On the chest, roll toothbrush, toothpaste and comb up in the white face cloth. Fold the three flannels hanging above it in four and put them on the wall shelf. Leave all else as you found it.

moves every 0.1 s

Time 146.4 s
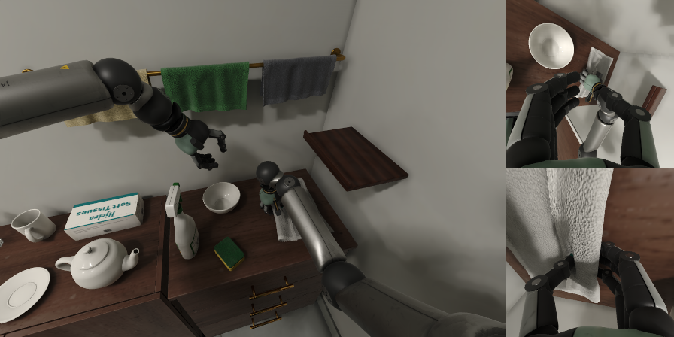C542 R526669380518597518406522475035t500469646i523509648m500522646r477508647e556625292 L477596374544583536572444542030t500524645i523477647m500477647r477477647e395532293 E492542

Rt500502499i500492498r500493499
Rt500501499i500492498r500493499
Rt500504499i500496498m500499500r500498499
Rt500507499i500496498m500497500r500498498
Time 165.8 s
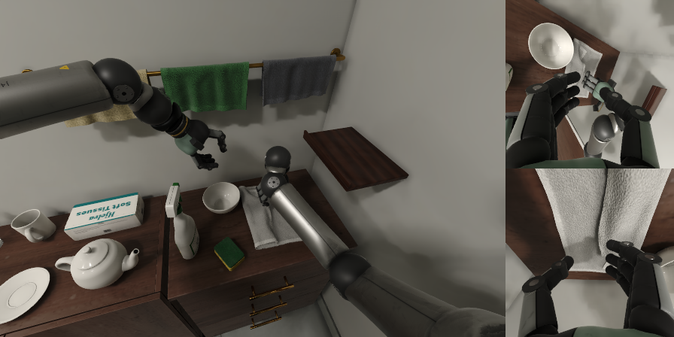C542 R524653380503597522404509475050t500465645i523533647m500533647r477533646e561623295 L477596374544583536572444542030t500524645i523477647m500477647r477477647e394532293 E492542

R510502502
R507502501
R504501500
hold
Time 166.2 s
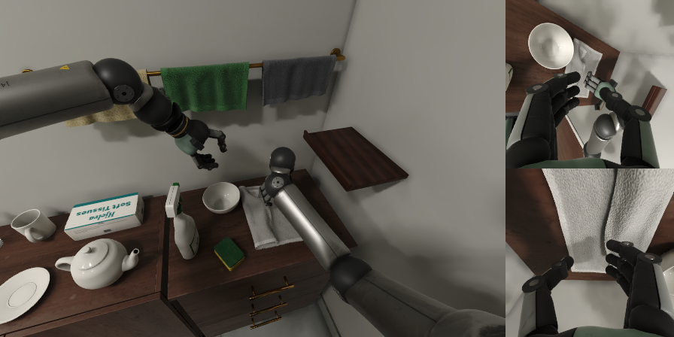C542 R527654381502597523404508475050t500465645i523533647m500533647r477533646e561624294 L477596374544583536572444542030t500524645i523477647m500477647r477477647e394532293 E492542

R501499499501500500500
hold
hold
R499500499499500501500t500502500i500498500m500498500r500498500
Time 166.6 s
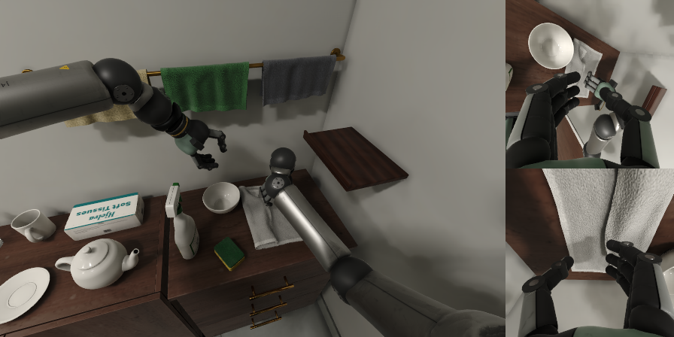C542 R527654381502597524404508475050t500465645i523533647m500533647r477533646e561624294 L477596374544583536572444542030t500524645i523477647m500477647r477477647e394532293 E492542

R497502498498500502500t500506500i500494500m500495500r500495500
R496505497497500503500t500509500i500491500m500491500r500492500
R496507497496500503500t500506500i500493500m500493500r500490500
R496508497496500503500t500506500i500494500m500495500r500495500
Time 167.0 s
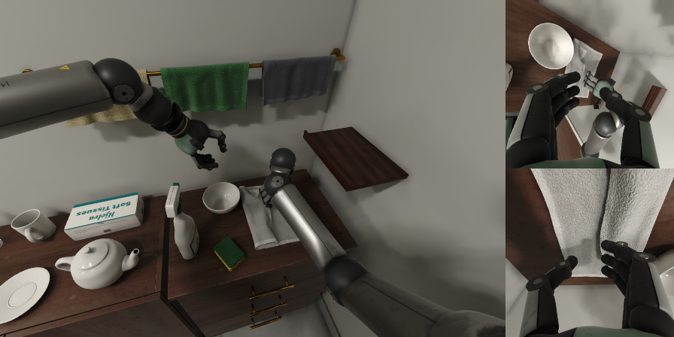C542 R525656380498598518403503474035t500472645i523525647m500525647r477524647e558624293 L477596374544583536572444542030t500524645i523477647m500477647r477477647e395532293 E492542

R497509498496500504500t500506500i500495500m500495500r500496500
R497509498496500504500t500509498i500496499m500496499r500497499
R499510498495500504500t500502500i500498500m500499500r500499500
R500510499496500504500t500501500m500499500r500499500
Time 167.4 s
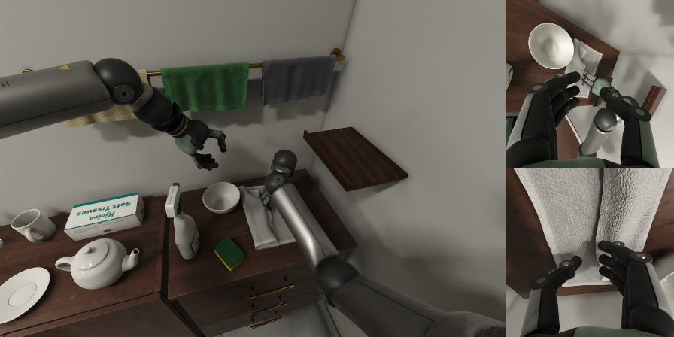C542 R524660379493599512403496474025t500478645i523521646m500521646r477521646e553624292 L477596374544583536572444542030t500524645i523477647m500477647r477477647e395532293 E492542

R500510500496500504500
R500510499496500503500
R501509499497500503500
R501507499498500503500
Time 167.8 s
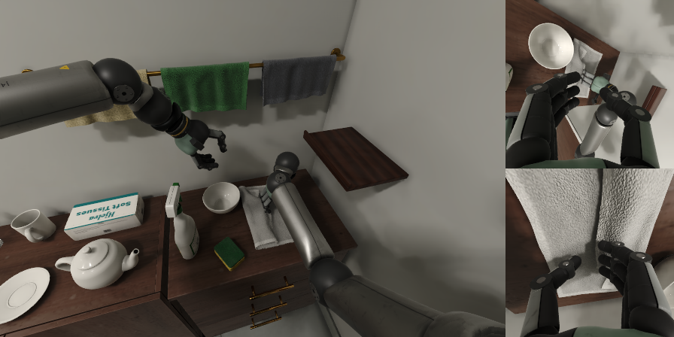C542 R524666380487599506404489475026t500478645i523521647m500521646r477521646e548624292 L477596374544583536572444542030t500524645i523477647m500477647r477477647e395532293 E492542

R501505499
R500502499499500501500
hold
hold
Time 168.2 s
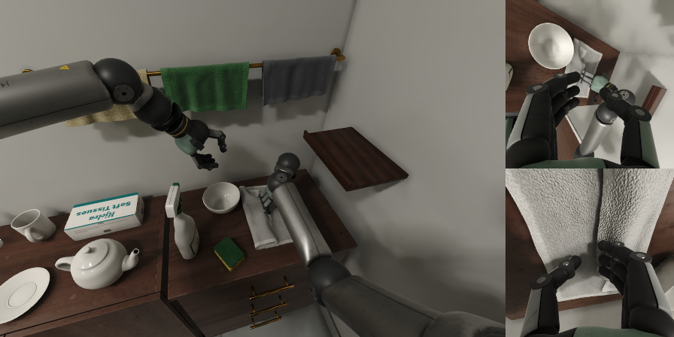C542 R524667380485599505404487475025t500478645i523521647m500521646r477521646e547623293 L477596374544583536572444542030t500524645i523477647m500477647r477477647e395532293 E492542

hold
R501500499
R502501499
R503502499
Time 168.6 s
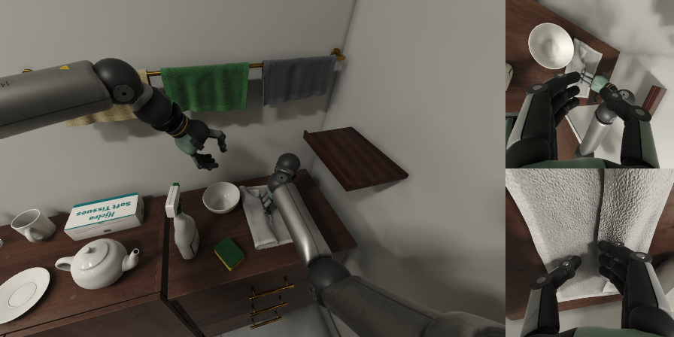C542 R524667380485599505404487475025t500478645i523521647m500521646r477521646e547623292 L477596374544583536572444542030t500524645i523477647m500477647r477477647e395532293 E492542

R504502500
R505502500
R506501501
R507502501
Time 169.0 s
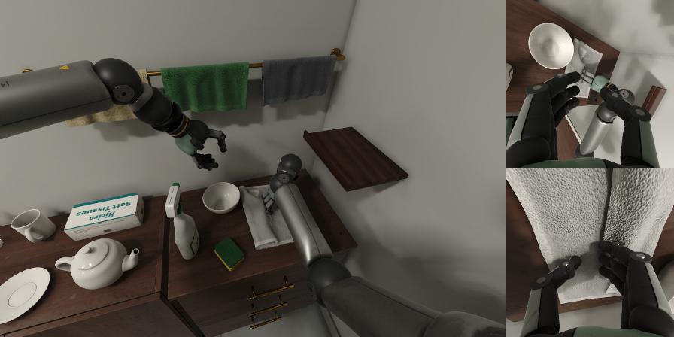C542 R526669380485599505404487475025t500478645i523521647m500521646r477521646e547623292 L477596374544583536572444542030t500524645i523477647m500477647r477477647e395532293 E492542

R506502500
R505503500
R504503500
R503503499
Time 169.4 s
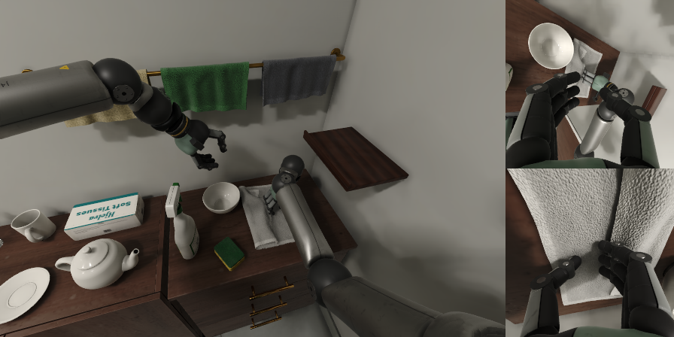C542 R528670381485599505404487475025t500478645i523521647m500521646r477521646e547623292 L477596374544583536572444542030t500524645i523477647m500477647r477477647e394532293 E492542

R502502499
R501501499t500499500
Rt500498500
hold
Rt500497501
Ri500511500m500510500r500510500
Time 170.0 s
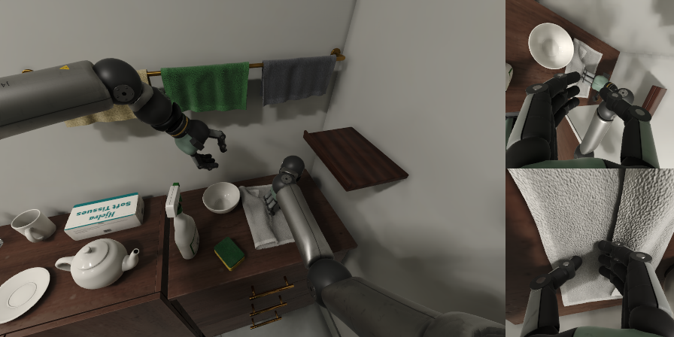C542 R528671381486599505404487475024t500479644i523521647m500521646r477521646e547624292 L477596374544583536572444542030t500524645i523477647m500477647r477477647e395532293 E492542

Ri500515502m500516502r500516502
Ri500515502m500516502r500516502
Ri500515500m500515500r500516500
Ri500512499m500513499r500513499
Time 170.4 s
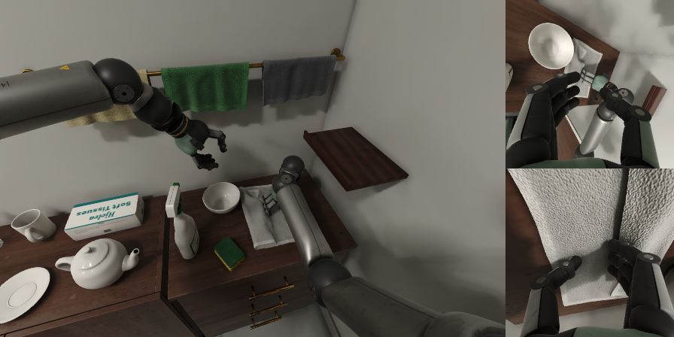C542 R528671381486599505404487475041t500478644i523538649m500538648r477538648e547623292 L477596374544583536572444542030t500524645i523477647m500477647r477477647e395532293 E492542

Ri500512498m500512499r500511499
hold
Rm500504499
hold
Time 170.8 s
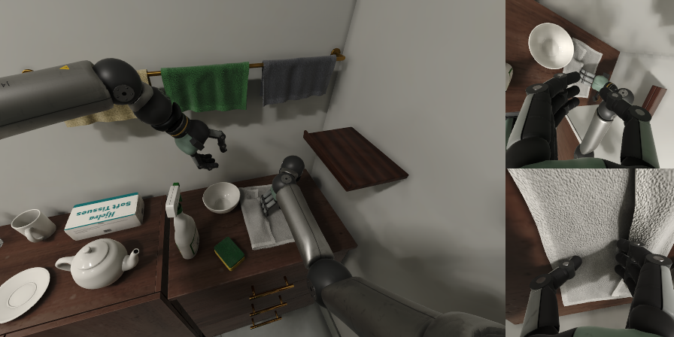C542 R528671381486599505404487475052t500478644i523549647m500549647r477548647e547623292 L477596374544583536572444542030t500524645i523477647m500477647r477477647e395532293 E492542

hold
hold
hold
hold
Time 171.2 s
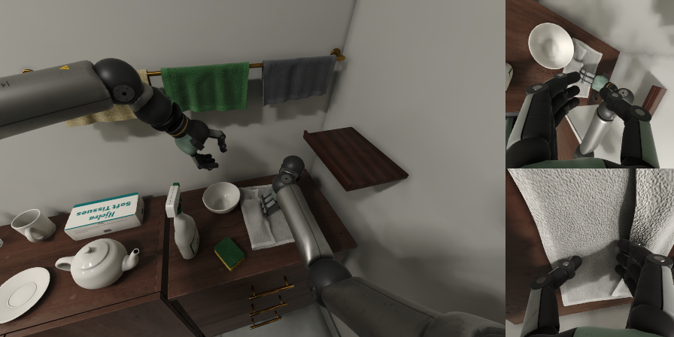C542 R528671381486599505404487475053t500478644i523549647m500549647r477549647e547623292 L477596374544583536572444542030t500524645i523477647m500477647r477477647e395532293 E492542

hold
hold
hold
R500501499501500496500
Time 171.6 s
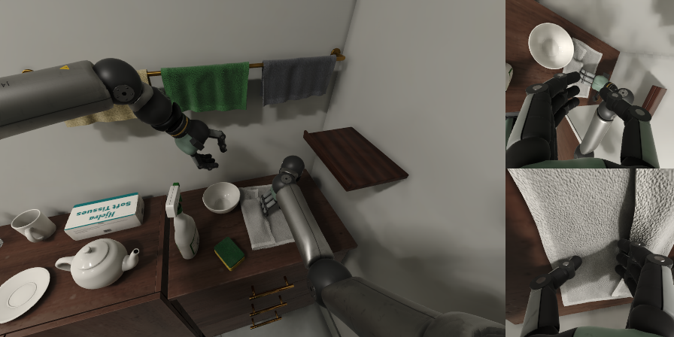C542 R528671381486599505404487475053t500478644i523549647m500549646r477549647e547623292 L477596374544583536572444542030t500524645i523477647m500477647r477477647e395532293 E492542

R500502499502500494500
R501501499501500496500
hold
R501501499
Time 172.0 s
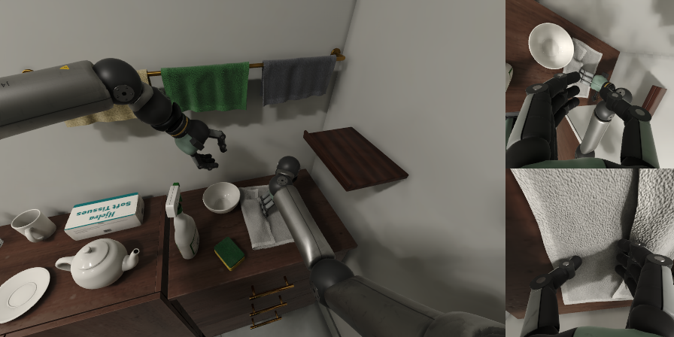C542 R528671381492599506404494474053t500479645i523549647m500549646r477549647e549624292 L477596374544583536572444542030t500524645i523477647m500477647r477477647e395532293 E492542

hold
hold
hold
hold
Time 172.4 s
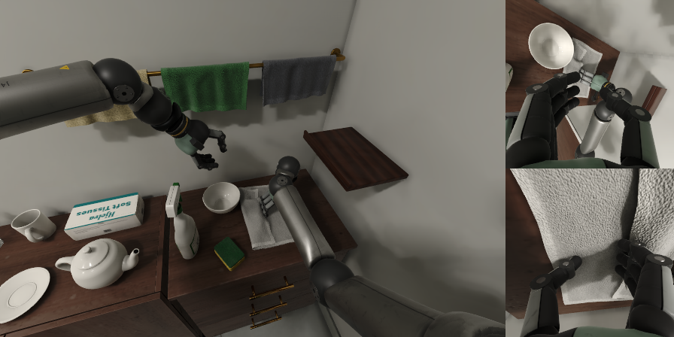C542 R528671381492599506404493474053t500479645i523549647m500549646r477549647e549624292 L477596374544583536572444542030t500524645i523477647m500477647r477477647e395532293 E492542

hold
Rt500487500i500509500m500509500r500510499
Rt500478501i500506501m500506501r500508501
Rt500478501i500506501m500506501
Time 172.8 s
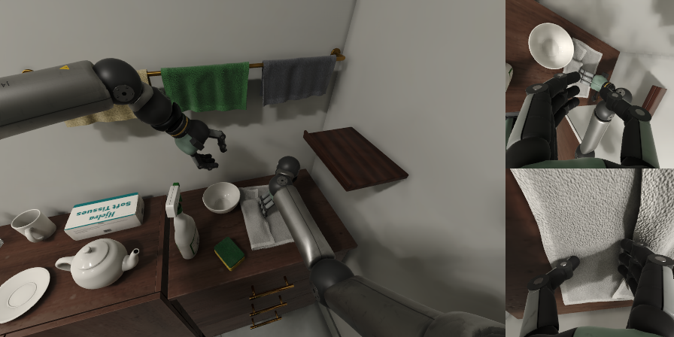C542 R528671381492599506404493474060t500475644i523553647m500553647r477553647e549624292 L477596374544583536572444542030t500524645i523477647m500477647r477477647e395532293 E492542

Ri500505501m500505501r500505501
Rt500489500i500506500m500505500r500506500
R502501499500500500500i500506500m500506500r500506500
Ri500506500m500506500r500506500
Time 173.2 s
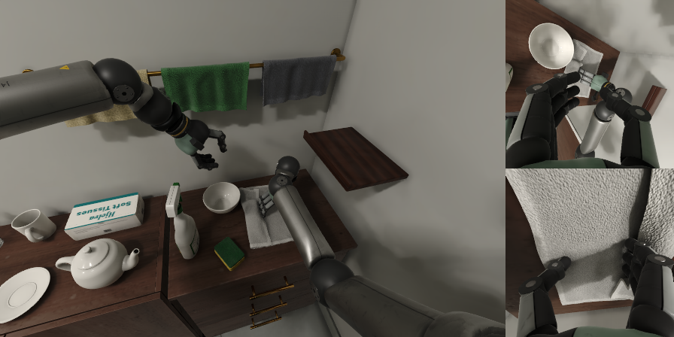C542 R528671381492599506404494474082t500461645i523561648m500560648r477562648e549624293 L477596374544583536572444542030t500524645i523477647m500477647r477477647e395532293 E492542

Ri500506500m500505500r500506500
Ri500506500m500505500r500506500
R501501499i500506499m500505500r500507499
Ri500507498m500506499r500507498
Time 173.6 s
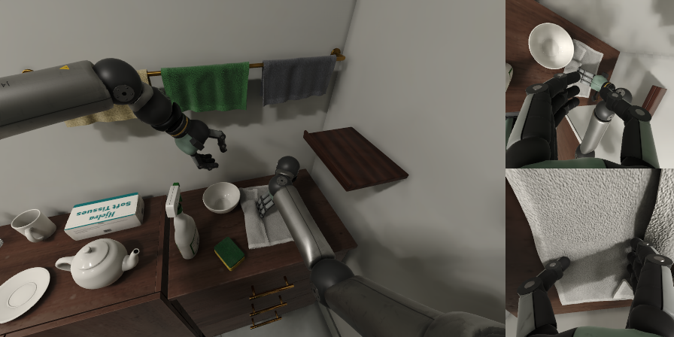C542 R528671381492599506404494474090t500460644i523568648m500567648r477570648e549624293 L477596374544583536572444542030t500524645i523477647m500477647r477477647e395532293 E492542

Rt500497500i500507498m500506499r500506498
Rm500506499 L501499499
Rt500499500i500504499m500505499
hold
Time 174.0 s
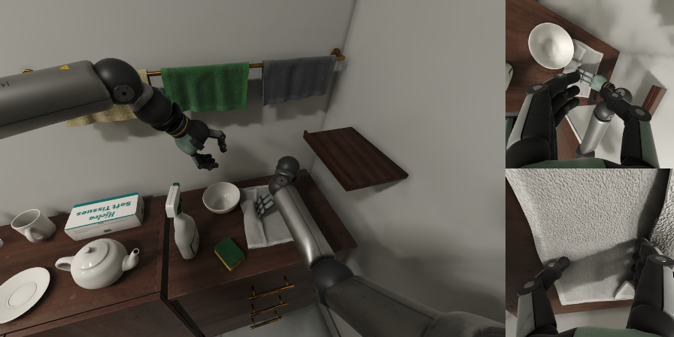C542 R528671381492599506404494474098t500459644i523575646m500575646r477576646e549624293 L477596374544583536572444542030t500524645i523477647m500477647r477477647e395532293 E492542

hold
R502499499t500483502i500496501m500497501r500496501
R503497499t500487502i500492501m500493501r500493501
R506495500t500492501i500490501m500490501r500490501
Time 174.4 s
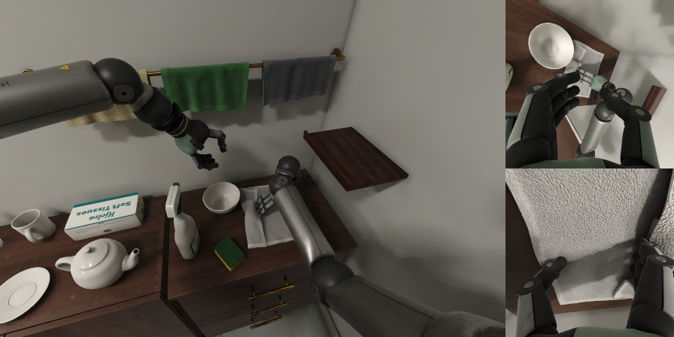C542 R528670381492599506404494474103t500452645i523571647m500572647r477572647e549624293 L477596374544583536572444542030t500524645i523477647m500477647r477477647e395532293 E492542

R507493500501500500500i500490500m500490500r500490500
R507491499501500499500t500499499i500490499m500490499r500490499
R507491497502500498500i500490499m500490499r500490499
R508492496502500497500t500487500i500489500m500490500r500490500e510500502
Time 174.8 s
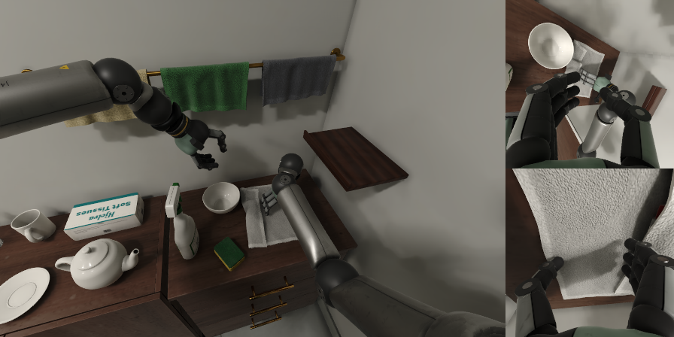C542 R531667381494599508403496474091t500449645i523558646m500558647r477558646e552624292 L477596374544583536572444542030t500524645i523477647m500477647r477477647e394531293 E492542

R508494494502500497500i500489500m500490500r500489500e511501500
R508495493503500497500i500489500m500489500r500489500e511503497
R507496491503500497500i500489500m500489500r500488500
R507496491503500498500i500489500m500489500r500489500
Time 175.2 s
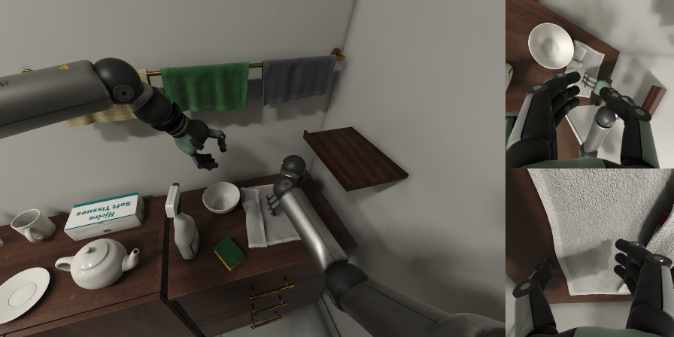C542 R535665378499599512403502474091t500437645i523545646m500546647r477545646e558626290 L477596374544583536572444542030t500524645i523477647m500477647r477477647e394531293 E492542

R507497491503500499500i500488500m500489500r500488500
R507499491503500500500i500488500m500488500r500488500
R507499491502500500500i500488500m500488500r500488500
R507499490502500500500i500488500m500488500r500488500
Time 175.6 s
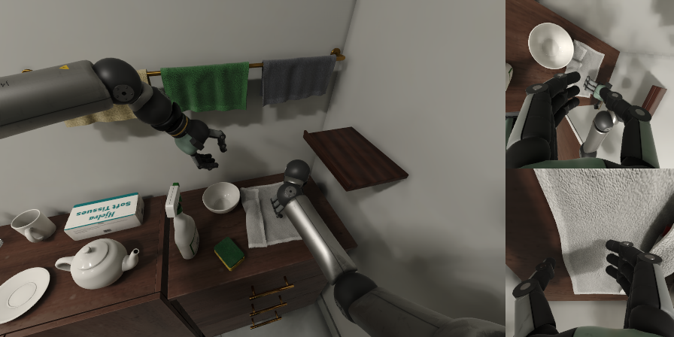C542 R537665375499599516403504474078t500436645i523531646m500532647r477531647e563629286 L477596374544583536572444542030t500524645i523477647m500477647r477477647e394532293 E492542

R507499490503500500500t500515500i500498500m500498499r500498500
R506500490t500530499i500494498m500493498r500494498
R506500490502500500500t500509499i500498500m500497500r500498500
R506499490503500500500t500504499i500497500m500496500r500496500
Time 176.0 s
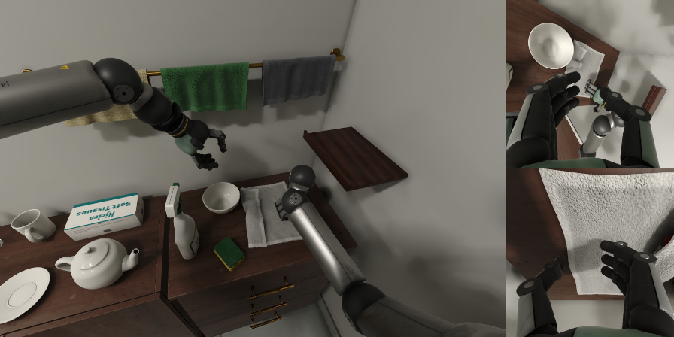C542 R540665371499598519403504474055t500453646i523524646m500526646r477525646e567631281 L477596374544583536572444542030t500524645i523477647m500477647r477477647e394532293 E492542

R506500490t500500499i500499501m500498501
R506500490502500501500t500506500
R505500490502500501500t500509500
R503500492502500500500t500511500
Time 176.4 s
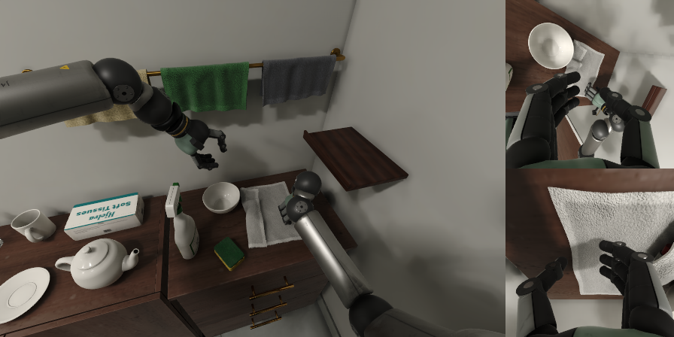C542 R542665367498597523403504474048t500457645i523523646m500523647r477522646e569634276 L477596374544583536572444542030t500524645i523477647m500477647r477477647e394532293 E492542

R503500494t500512500
Rt500512500
Rt500512500
Rt500509498i500495499m500495499r500495499
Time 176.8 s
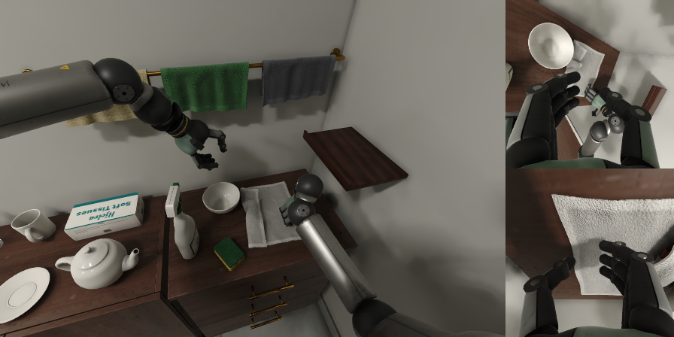C542 R543665366499597524403505475035t500470645i523523646m500523647r477522646e570634275 L477596374544583536572444542030t500524645i523477647m500477647r477477647e394532293 E492542

Rt500519494i500489497m500489497r500490497
Rt500501500i500501500m500501500r500501501
R498499498501499500500t500501501i500502501m500502501r500503501 B500500499
R496499499t500495503i500506502m500506502r500506502 B501500497
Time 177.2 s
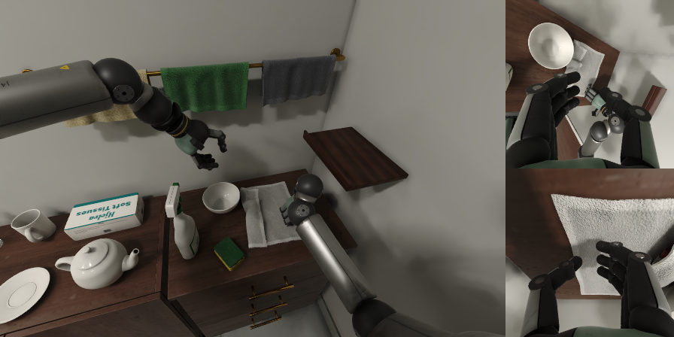C542 R543665365498597524404505474023t500478643i523520646m500519646r477519646e570634274 L477596374544583536572444542030t500524645i523477647m500477647r477477647e394532293 E492542

R493499499500499500500 B501499494
R490499500500498500500m500502500 B502499491
R489500500500498500500i500501500 B502499489
R487499499500497500500 B503498487
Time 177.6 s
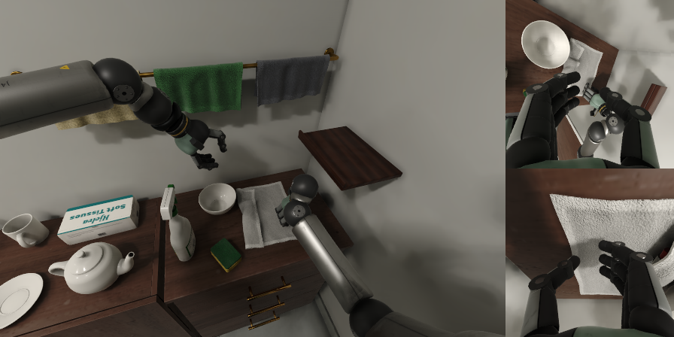C542 R539665366498597525404505472029t500476645i523522647m500522647r477522647e569634275 L477596374544583536572444542030t500524645i523477647m500477647r477477647e395532294 E492542

R483499499500497500500 B503498485
R481499499500497501500 B503498484
R480499499500496501500 B504498482
R478499498500496500500e490497507 B504497480
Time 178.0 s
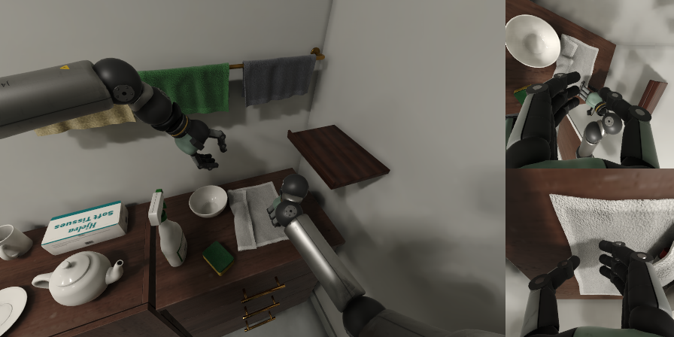C542 R530665366496597524406504467029t500475645i523522647m500522647r477522647e565634276 L477596374544583536572444542030t500524645i523477647m500477647r477477647e395532293 E492542

R477499498500496500500e490497508 B504497479
R477499497500496500500e488498505 B504497479
R475499496500495500500e486498503 B505498477
R474499496500495500500e485498503 B505498477
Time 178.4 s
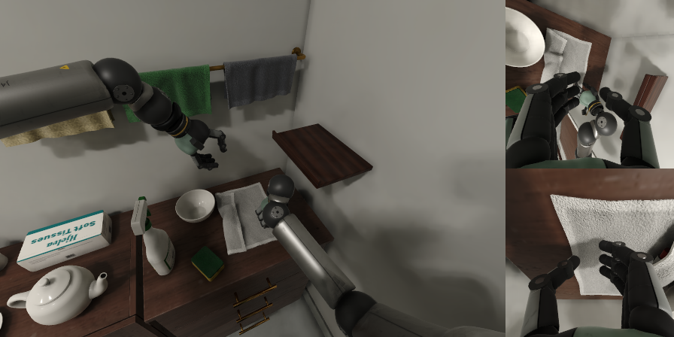C542 R521665365495597524408505462029t500475645i523522647m500522647r477522647e561633278 L477596374544583536572444542030t500524645i523477647m500477647r477477647e395531295 E492542

R475499496500495500500e485498503 B505497477
R475499495500496500500e486498503 B505497477
R476499495500496501500e486498502 B505497478
R477499495500495501500e485498502 B504497478
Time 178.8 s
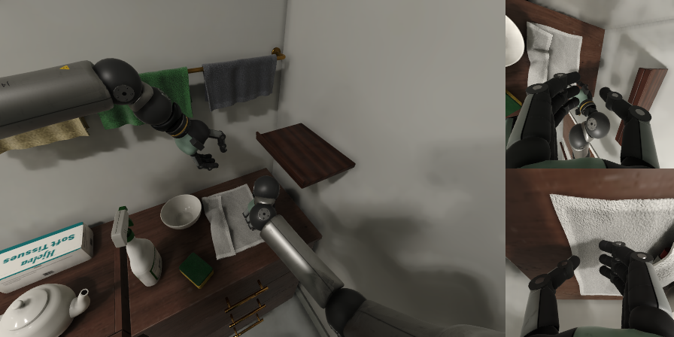C542 R508665363493597523411505454029t500475645i523522647m500522647r477522647e556632280 L477596374544583536572444542030t500524645i523477647m500477647r477477647e395532293 E492542

R478499494500495500500 B504497479
R479499494501496500500 B504498480
R481499494501497500500 B504498482
R482499495500497500500 B503498483
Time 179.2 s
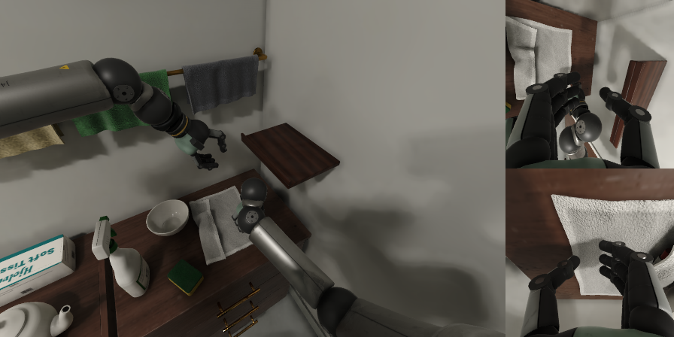C542 R499665361492597523414505449029t500475645i523522647m500522647r477522647e551632280 L477596374544583536572444542030t500524645i523477647m500477647r477477647e395532293 E492542

R484499495500497501500 B503498485
R487499495500497501500 B503498487
R489499495500498500500 B502499489
R491499497500499500500 B502499491
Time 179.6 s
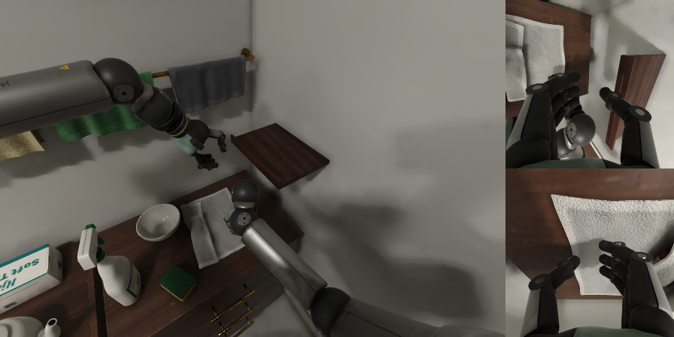C542 R492665359491597523416505445029t500475645i523522647m500522647r477522647e548631280 L477596374544583536572444542030t500524645i523477647m500477647r477477647e394532293 E492542

R494499497500499500500 B501499494
R497499498500499500500 B501499496
hold
hold
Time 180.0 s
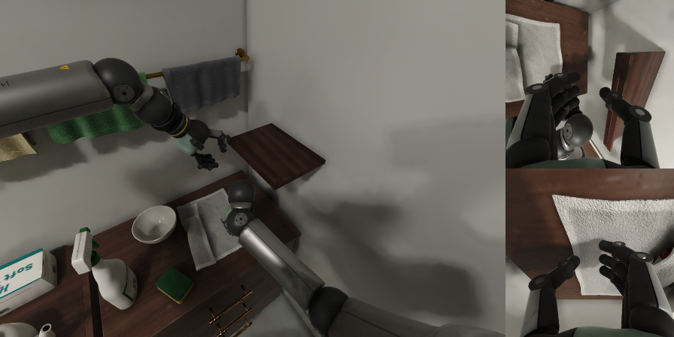C542 R490665359491597522417505444029t500475645i523522647m500522647r477522647e547631280 L477596374544583536572444542030t500524645i523477647m500477647r477477647e395532293 E492542

hold
L500504500501499501500t500502500i500498500m500499500r500498500
L499509501501497502500m500498500
L497515502501495503500
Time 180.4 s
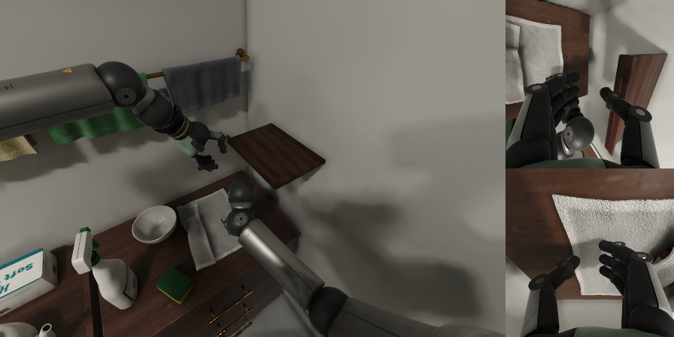C542 R490665359491597522417505444029t500475645i523522647m500522647r477522647e547631280 L477598375542583537571445543032t500526645i523476647m500476647r477476647e395532294 E492542

L496520503501494504500m500499500
L497524504502494505500
L497525504502494505500
L496525504501495504500
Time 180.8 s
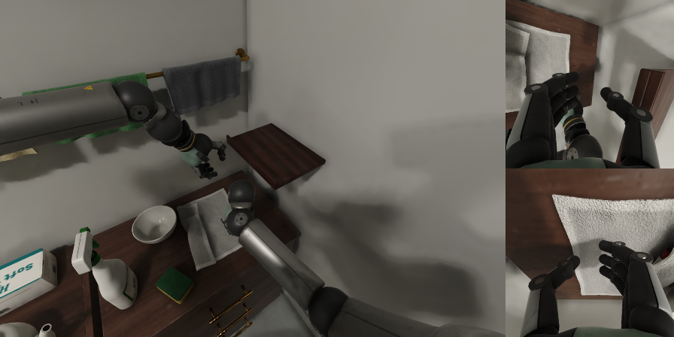C542 R490665359491597522417505444029t500475645i523522647m500522647r477522647e547631280 L474608377532585542571449548033t500526645i523475647m500475647r477475647e397536296 E492542

L496525505500496504500
L497526505499498504500
L498525505498499503500
L498525504497500503500
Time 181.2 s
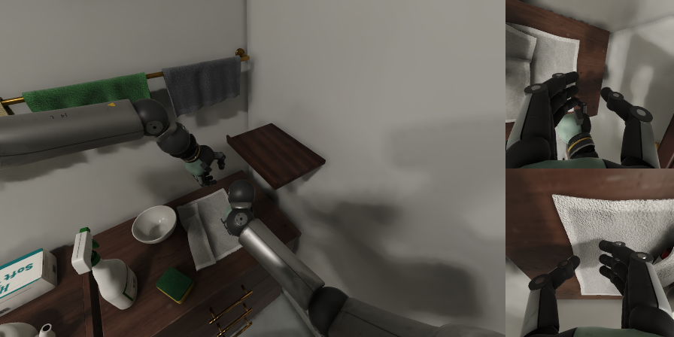C542 R490665359491597522417505444029t500475645i523522647m500522647r477522647e547631280 L473619379527587542571453552033t500526645i523475647m500475647r477475647e401540300 E492542

L498525504497501503500
L498526504497502503500
L498525505497503503500
L499525504497502503500
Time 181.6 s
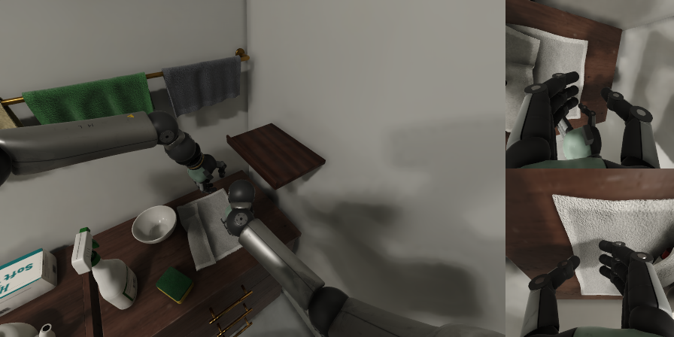C542 R490665359491597522417505444029t500475645i523522647m500522647r477522647e547631280 L471632382524590537575459552033t500526645i523475647m500475647r477475647e405545303 E492542

L499526504497502504500
L500526503496501504500
L501526503496501504500
R501500499499500500500 L501526503496501505500
